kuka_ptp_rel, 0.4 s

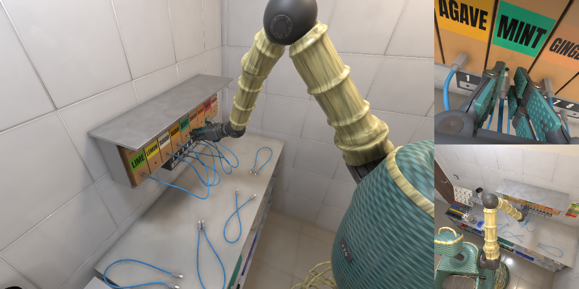R joints 145 0 -32 129 164 -52 24, 710 -524 381, 87 -32 -38, -34 -94 0, 16. Torso joints 783. Base. Camera 501 319 919, 10 -81 -57, -99 -10 -2

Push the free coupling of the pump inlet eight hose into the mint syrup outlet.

PTP_REL {A1 -0.71, A2 0.26, A3 0.28, A4 -2.21, A5 0.04, A6 1.47, A7 0.37}
GRIP(0.0)
